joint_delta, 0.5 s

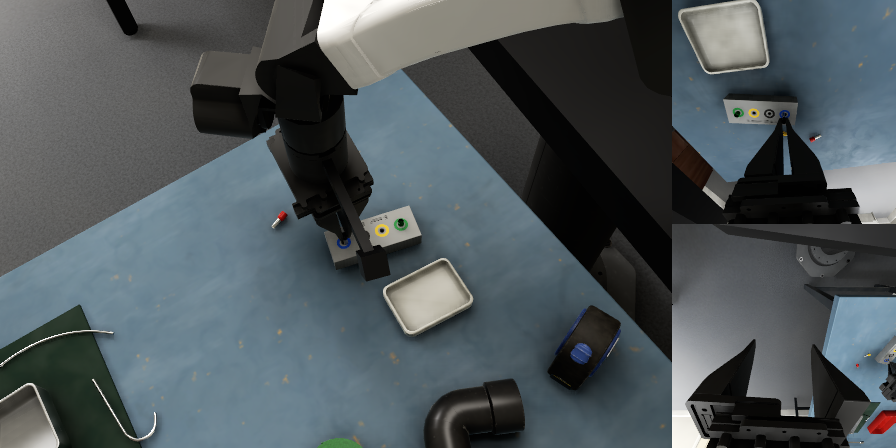R joints -1 0 100 77 89 -1, 302 -301 192, 5 1 -100, -1 100 1, 75. L joints 35 46 69 61 85 -55, 439 63 46, 0 -10 -99, 100 -1 0, 6. Camera 527 365 635, -13 -47 -88, -89 43 -10

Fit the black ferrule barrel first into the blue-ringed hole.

L498496507497500499494
